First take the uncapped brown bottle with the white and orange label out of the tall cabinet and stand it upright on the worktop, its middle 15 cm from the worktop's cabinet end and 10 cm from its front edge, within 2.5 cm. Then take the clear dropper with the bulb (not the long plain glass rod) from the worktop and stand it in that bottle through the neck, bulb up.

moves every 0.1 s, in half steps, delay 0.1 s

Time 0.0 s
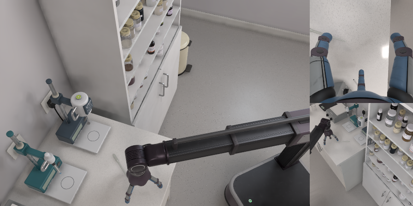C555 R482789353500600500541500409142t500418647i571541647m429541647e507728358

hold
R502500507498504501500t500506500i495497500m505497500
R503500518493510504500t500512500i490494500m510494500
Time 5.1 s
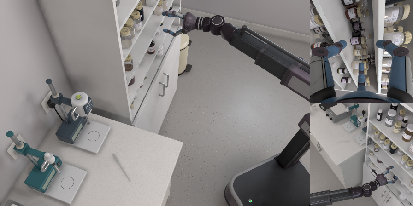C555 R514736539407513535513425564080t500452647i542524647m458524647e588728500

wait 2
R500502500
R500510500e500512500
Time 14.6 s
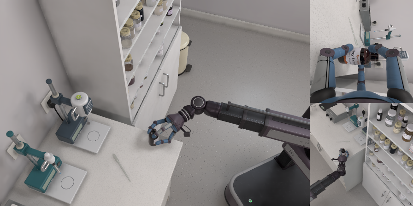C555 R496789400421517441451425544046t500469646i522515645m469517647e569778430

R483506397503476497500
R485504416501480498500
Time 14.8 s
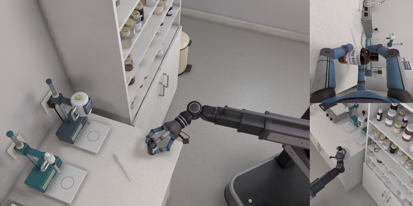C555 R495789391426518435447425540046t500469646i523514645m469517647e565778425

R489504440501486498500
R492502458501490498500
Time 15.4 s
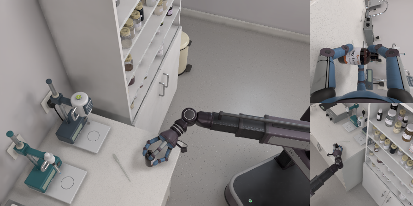C555 R493790382431519430443426536046t500469646i523514645m469517647e560778420

hold
R496506499503500497500
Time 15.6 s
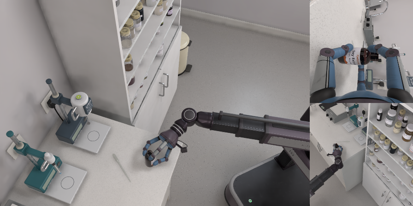C555 R493790382431519430443426536046t500469646i523514645m469517647e560778420

R493514496506500495500
R493518496508500494500
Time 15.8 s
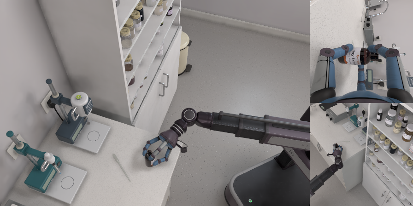C555 R493791382431520430443426535046t500469646i523514645m469517647e560778419

R493520496508500494500
R496516499506500493500
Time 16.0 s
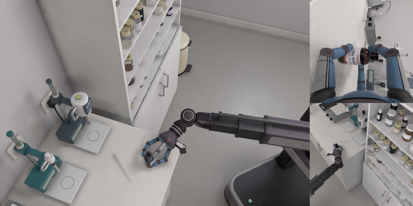C555 R492792381431523431442426533046t500469646i523514645m469517647e559778419

R498512499t499508497i500501500m512489495
R500508500503500497500
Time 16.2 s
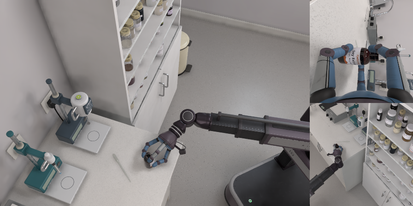C555 R492794381432525431440427532046t500469646i523514645m470517646e559778419

Rt499509497i499500500m512488495
Rt499512496i496498499m516484492
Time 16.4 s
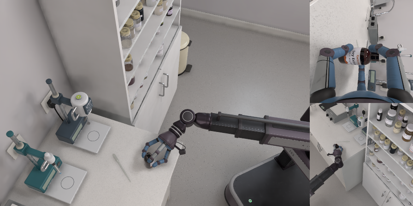C555 R492794381432526431440427532046t500469646i524515646m471518646e559778419

Rt499512496i494497498m517482491
Rt499512496m515483492
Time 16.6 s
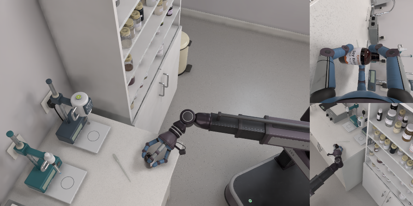C555 R492794381432526431440427532045t500470645i523515645m471518646e559778418

Rt499511497i495498499m514483493
R500500500t499511497i496498499
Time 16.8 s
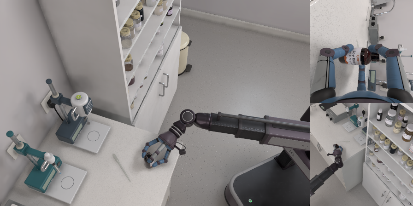C555 R492794381432526431440427532045t500470646i523515646m471518646e559778418

Rt499511497
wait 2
R500500500500500500500t500506498i498499499m509491497
Rt500501500i499500500m502498500
Rt500499500i501500500m499500500
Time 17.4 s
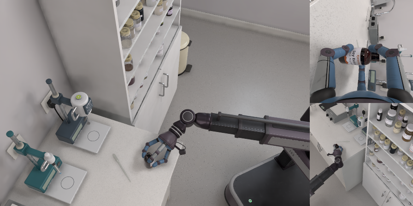C555 R492794381432526431440427532045t500470646i523515646m471519646e559778418

Rt500498500i501501500m499500500
Rt500498500i502501500m498500500
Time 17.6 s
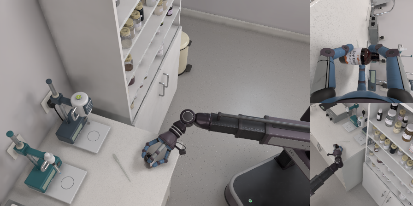C555 R493794381432526431440427532047t500469646i524515646m470520647e559778418

Rt500497500i503501500
Rt500492500i509505500m493502499
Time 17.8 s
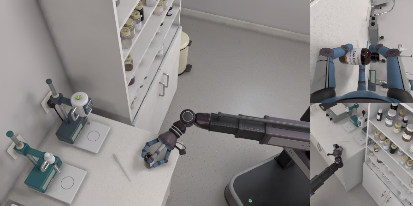C555 R492794381432526431440427532050t500468646i525516646m469520647e559778418

Rt500487501i514507501m488505500
Rt500487501i514507501m489505500
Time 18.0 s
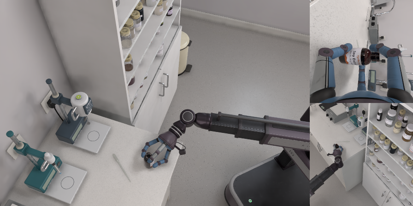C555 R492794381432526431440427532058t500463646i529518646m466521646e559778418

Rm494503500
Rt500496500i505503500m499500500
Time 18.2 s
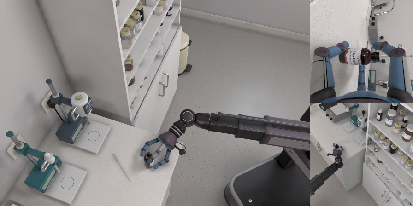C555 R492794381432526431440427532076t500454647i538522647m458525647e559778418

hold
hold
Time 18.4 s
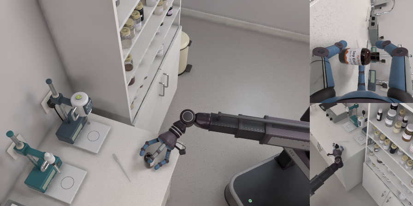C555 R492794381432526431440427532080t500452647i541524647m458524646e559778418

Ri501500500
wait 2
R500498500
R498490499e500490500
R498476499e498476499
